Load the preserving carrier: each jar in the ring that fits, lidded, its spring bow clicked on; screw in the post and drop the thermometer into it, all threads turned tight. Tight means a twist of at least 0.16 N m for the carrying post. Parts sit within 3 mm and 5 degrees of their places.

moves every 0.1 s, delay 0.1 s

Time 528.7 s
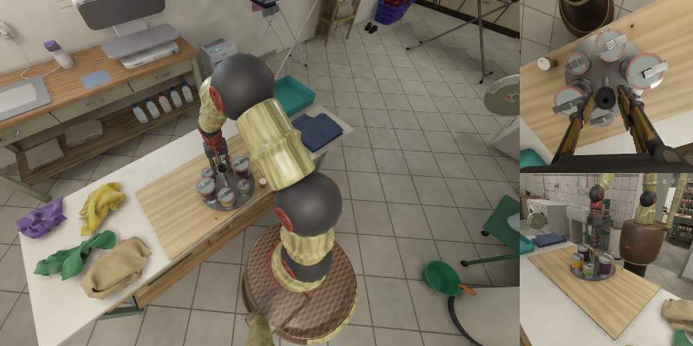C559 R452708386500600501408500461047e492560328

R502499499500445500500
R502498499500445500500
R501498499500446500500
R501498500500446500500
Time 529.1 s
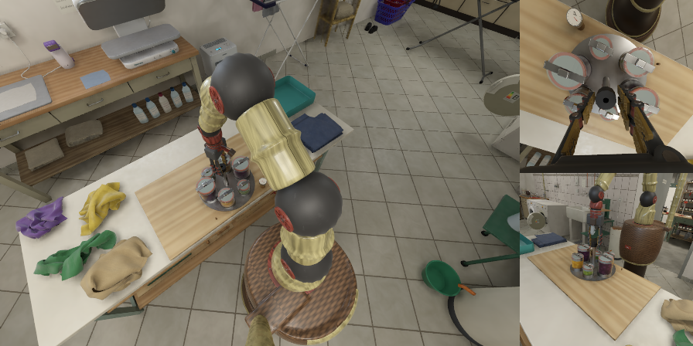C559 R452708386500600500466500406047e492560328

R501499500500445500500
R501499500500445500500
R501498499500445501500
R501498499500445501500
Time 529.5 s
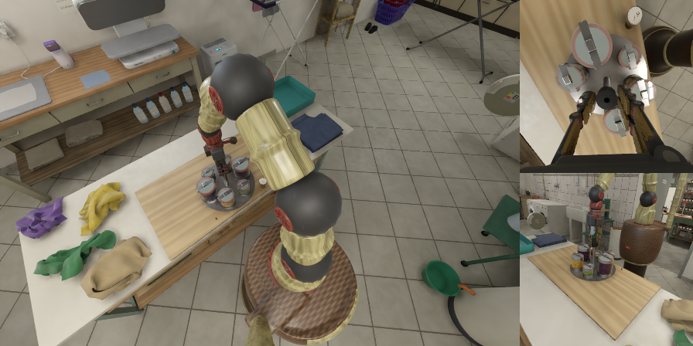C559 R452708386500600500547500411047e492560328

R502498500500446500500
R502499500500446500500
R501499500500445500500
R501498499500449501480
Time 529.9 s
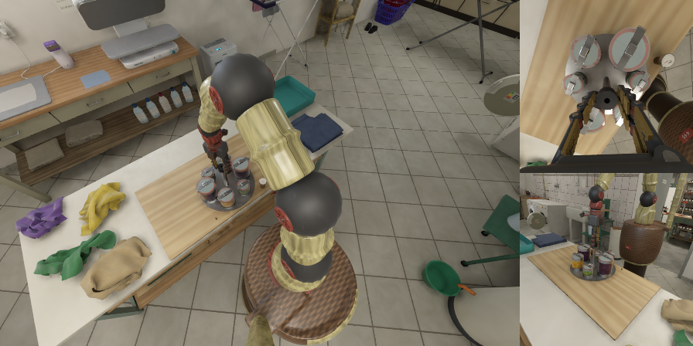C559 R452708386500600500597500474047e492560328

R501498499500472501500
R501498499500499500500
R501499499500525500500
R501499500500543500500
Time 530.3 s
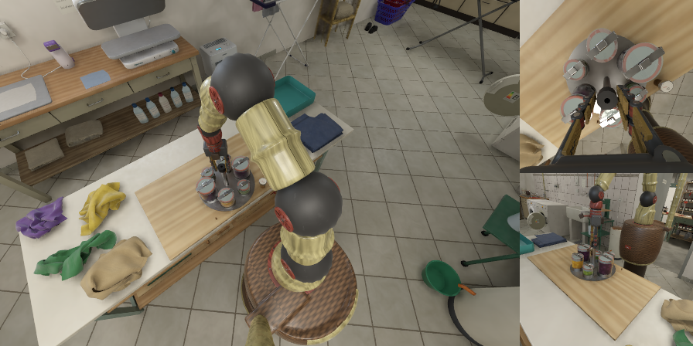C559 R452708386500600500600500501041e492560328

R500499499500551500500
R500499499500553500500
R500499499500553500500
R500499499500553500500
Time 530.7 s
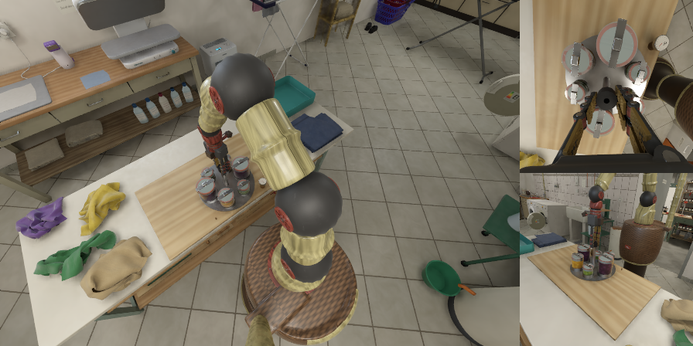C559 R452708386500600500573500432038e492560328

R500499499500553500500
R500499499500553500500
R500499499500553500500
R500499499500553500500
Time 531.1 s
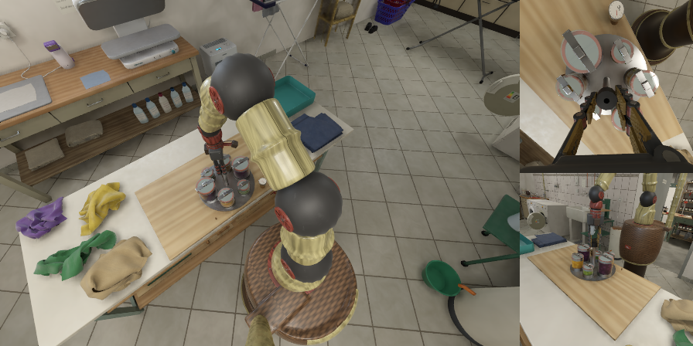C559 R452708386500600501502501400038e491560328

R500499499500552500500
R499499499500552500500
R499499499500553500500
R499499499500553501500
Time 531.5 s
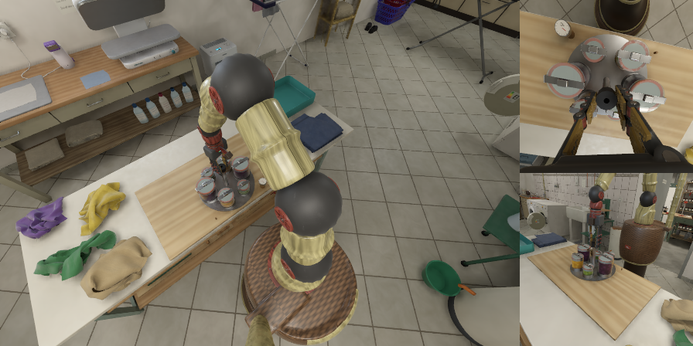C559 R452708386500600500431500428038e491560328

R499499499501553501500
R499499499501553500500
R499499500500553500500
R499499500500553500500
